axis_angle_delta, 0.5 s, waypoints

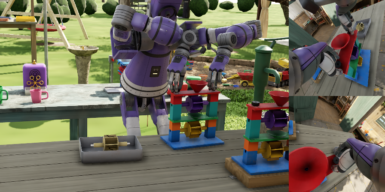R 518 -76 253, 0 0 -100, 67 -74 0, 40, tips 15 20 124, 23 74 126, 7 74 126, -10 40 65. L 510 102 253, 0 0 -100, -72 69 0, 39, tips 15 -20 124, 23 -74 126, 6 -73 125, -10 -40 65. Base. Camera 2097 -772 665, -91 32 -25, 32 95 4

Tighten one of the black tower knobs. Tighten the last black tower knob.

right position: 0.0 -0.1 0.0; rotation: 0.00 0.00 1.00 29.2; gripper: 3.9; thumb: 0.0 0.0 0.0; index: 0.0 0.1 0.0; middle: 0.0 -0.1 0.0; ring: 0.0 0.0 0.1
left position: -0.1 -0.1 -0.1; rotation: 0.00 0.00 1.00 28.3; thumb: 0.0 0.0 0.0; index: 0.0 0.0 0.0; middle: 0.1 -0.1 0.0; ring: 0.0 0.0 0.1
base: 0.0 0.0 0.0
